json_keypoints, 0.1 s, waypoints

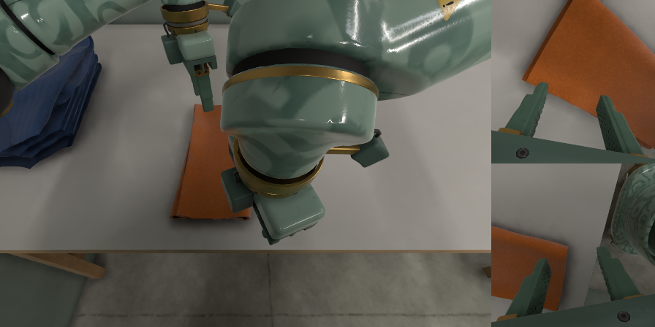R 363 -21 880, 11 3 -99, -92 -38 -11, 52. L 601 83 880, -11 -5 -99, -92 -38 12, 55. Base. Head 0 54. Camera 236 0 1161, 58 0 -81, 0 -100 0
{"right": {"points": [350.1, -24.6, 998.9, 396.2, -7.0, 883.7, 330.0, -34.4, 875.6]}, "left": {"points": [614.0, 88.4, 999.0, 566.5, 68.5, 884.4, 634.7, 97.1, 875.4]}, "base": [0.0, 0.0, 0.000], "head": [-0.001, 0.948]}

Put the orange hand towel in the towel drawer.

{"right": {"points": [361.0, 20.3, 979.6, 413.4, 27.4, 866.0, 342.9, 16.6, 855.7]}, "left": {"points": [636.1, 64.4, 979.5, 582.6, 57.2, 866.1, 655.6, 68.3, 855.5]}, "base": [0.1, -0.3, 0.000], "head": [-0.001, 0.950]}
